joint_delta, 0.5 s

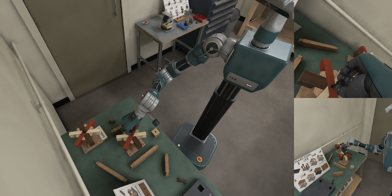R joints 13 37 -9 108 15 -83 39, 539 -326 177, 1 -4 -100, 91 -41 2, 8, tips 16 34 124, 22 57 125, 3 57 125, -13 52 121, -28 54 109. Torso joints 808. Camera 814 -43 978, -51 -35 -79, -59 80 3

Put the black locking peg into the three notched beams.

R491495497488491519502492t499515495i499494498m501491495l500501500
